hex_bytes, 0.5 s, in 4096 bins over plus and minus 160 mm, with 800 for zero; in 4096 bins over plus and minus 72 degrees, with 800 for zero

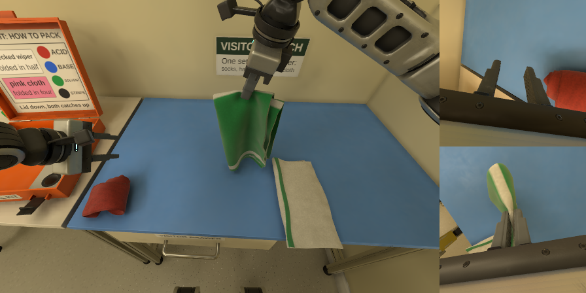R 62 209 356, -18 96 23, 24 -18 95, 7. L -284 346 310, 29 71 64, -3 67 -74, 38. Base. Head 0 48. Camera 1295, 0 74 67, 100 0 0

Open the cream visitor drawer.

6EB79979081781C6EDF68800800800800800800A6D800800800800800
